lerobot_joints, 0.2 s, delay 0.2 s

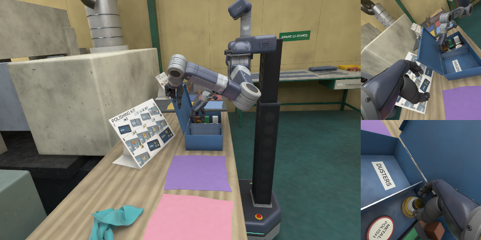R joints -84 -9 36 118 -6 -75 18, 328 14 87, -1 0 -100, 86 52 0, 44, tips 15 17 124, 23 76 126, 6 76 126, -10 40 66, -21 39 59. L joints 86 75 -59 79 117 -105 -67, 381 413 337, 6 -17 -98, -34 92 -18, 55, tips 15 -12 124, 24 -82 125, 6 -82 125, -10 -40 66, -21 -40 60. Torso joints 666. Base. Camera 193 1343 603, 18 -92 -35, -98 -17 -8
{"right_j1.pos": -83.8, "right_j2.pos": -8.8, "right_j3.pos": 36.4, "right_j4.pos": 117.5, "right_j5.pos": -5.7, "right_j6.pos": -75.0, "right_j7.pos": 18.2, "right_grip.pos": 46, "right_thumb_x.pos": 15.0, "right_thumb_y.pos": 17.0, "right_thumb_z.pos": 124.3, "right_index_x.pos": 23.4, "right_index_y.pos": 76.2, "right_index_z.pos": 125.5, "right_middle_x.pos": 6.2, "right_middle_y.pos": 76.1, "right_middle_z.pos": 125.6, "right_ring_x.pos": -9.5, "right_ring_y.pos": 40.1, "right_ring_z.pos": 65.7, "right_little_x.pos": -21.3, "right_little_y.pos": 39.2, "right_little_z.pos": 59.2, "left_j1.pos": 86.2, "left_j2.pos": 75.4, "left_j3.pos": -58.7, "left_j4.pos": 79.3, "left_j5.pos": 116.7, "left_j6.pos": -104.8, "left_j7.pos": -67.5, "left_grip.pos": 57, "left_thumb_x.pos": 14.8, "left_thumb_y.pos": -11.9, "left_thumb_z.pos": 124.4, "left_index_x.pos": 23.7, "left_index_y.pos": -81.7, "left_index_z.pos": 124.9, "left_middle_x.pos": 6.0, "left_middle_y.pos": -81.6, "left_middle_z.pos": 124.9, "left_ring_x.pos": -10.3, "left_ring_y.pos": -40.2, "left_ring_z.pos": 66.3, "left_little_x.pos": -21.2, "left_little_y.pos": -39.5, "left_little_z.pos": 59.9, "t1.pos": 665.7, "forward.pos": 0.0, "left.pos": 0.0, "turn_left.pos": 0.0}

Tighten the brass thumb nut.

{"right_j1.pos": -79.1, "right_j2.pos": -5.1, "right_j3.pos": 47.3, "right_j4.pos": 114.5, "right_j5.pos": 20.7, "right_j6.pos": -77.8, "right_j7.pos": -25.6, "right_grip.pos": 46, "right_thumb_x.pos": 15.1, "right_thumb_y.pos": 17.1, "right_thumb_z.pos": 124.3, "right_index_x.pos": 23.4, "right_index_y.pos": 76.2, "right_index_z.pos": 125.6, "right_middle_x.pos": 6.2, "right_middle_y.pos": 76.1, "right_middle_z.pos": 125.6, "right_ring_x.pos": -9.5, "right_ring_y.pos": 40.0, "right_ring_z.pos": 65.4, "right_little_x.pos": -21.1, "right_little_y.pos": 39.2, "right_little_z.pos": 58.6, "left_j1.pos": 86.2, "left_j2.pos": 75.4, "left_j3.pos": -58.7, "left_j4.pos": 79.3, "left_j5.pos": 116.7, "left_j6.pos": -104.8, "left_j7.pos": -67.5, "left_grip.pos": 57, "left_thumb_x.pos": 14.8, "left_thumb_y.pos": -11.3, "left_thumb_z.pos": 124.5, "left_index_x.pos": 23.7, "left_index_y.pos": -81.9, "left_index_z.pos": 125.0, "left_middle_x.pos": 6.0, "left_middle_y.pos": -81.1, "left_middle_z.pos": 125.2, "left_ring_x.pos": -10.4, "left_ring_y.pos": -40.3, "left_ring_z.pos": 66.4, "left_little_x.pos": -20.8, "left_little_y.pos": -39.5, "left_little_z.pos": 59.9, "t1.pos": 665.7, "forward.pos": -0.2, "left.pos": 0.0, "turn_left.pos": 0.0}
